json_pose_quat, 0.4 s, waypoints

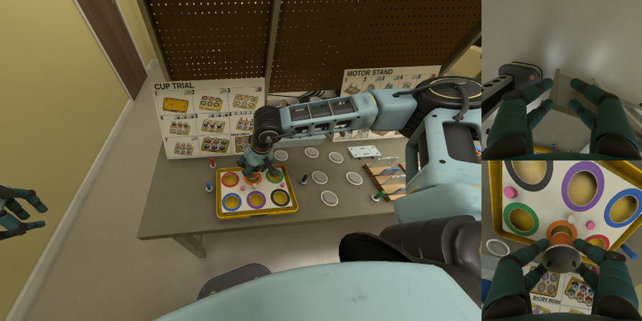R 428 -169 95, 17 2 -98, -17 99 -1, 33, tips 19 -25 130, 19 24 131, -19 24 130, -19 -24 130. L 409 421 161, 0 0 -100, 98 17 0, 24, tips 19 20 131, 19 -20 131, -19 -20 131, -19 20 131. Base. Head -18 52. Camera 125 -22 566, 58 -19 -79, -31 -95 0
{"right": {"position": [0.428, -0.169, 0.095], "rotation": [0.087, -0.085, 0.993, 0.004], "gripper": 0.033, "thumb": [0.019, -0.025, 0.130], "index": [0.019, 0.024, 0.131], "middle": [-0.019, 0.024, 0.130], "ring": [-0.019, -0.024, 0.130]}, "left": {"position": [0.409, 0.421, 0.161], "rotation": [0.000, 0.643, 0.766, 0.001], "gripper": 0.024, "thumb": [0.019, 0.020, 0.131], "index": [0.019, -0.020, 0.131], "middle": [-0.019, -0.020, 0.131], "ring": [-0.019, 0.020, 0.131]}, "base": [0.000, 0.000, 0.000], "head": [-0.316, 0.909]}

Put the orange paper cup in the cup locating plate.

{"right": {"position": [0.428, -0.170, 0.092], "rotation": [0.087, -0.088, 0.992, 0.007], "gripper": 0.018, "thumb": [0.019, -0.021, 0.129], "index": [0.019, 0.018, 0.129], "middle": [-0.019, 0.017, 0.128], "ring": [-0.019, -0.019, 0.129]}, "left": {"position": [0.409, 0.420, 0.161]}}
